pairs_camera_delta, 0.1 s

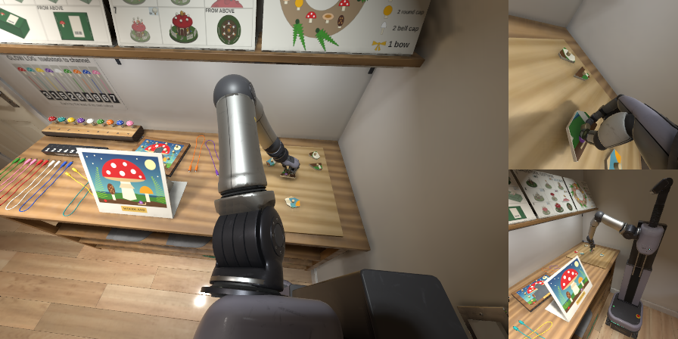R 160 9 775, 0 61 79, 100 7 -5, 2, tips 12 29 104, 13 49 105, 6 38 54, -8 36 48. Base. Head -85 52. Camera 682, 0 -61 -79

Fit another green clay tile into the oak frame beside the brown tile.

position x=-1 y=+0 z=+0 rotation rx=+0.0 ry=+0.1 rz=-0.1 grip=-2 thumb thumb_x=+1 thumb_y=+7 thumb_z=-2 index index_x=+1 index_y=-6 index_z=-2 middle middle_x=+0 middle_y=+0 middle_z=+0 ring ring_x=+0 ring_y=+0 ring_z=+0 | base forward=+28 left=-1 turn_left=+0.0
